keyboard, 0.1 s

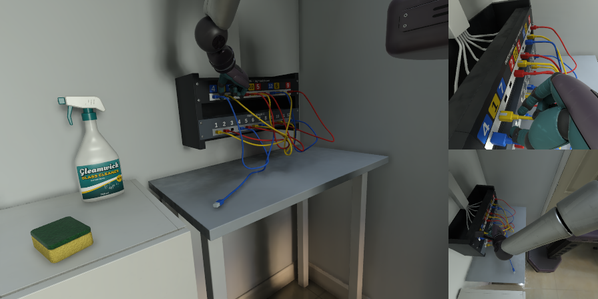R 11 -14 777, -32 71 63, 89 0 46, 8, tips 15 30 125, 15 63 126, 7 44 74, -10 40 66, -21 39 59. Base. Camera 1031, -2 20 98, 100 8 0

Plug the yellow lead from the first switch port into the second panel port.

> x5 thumb 0 6 0 index 0 -6 0
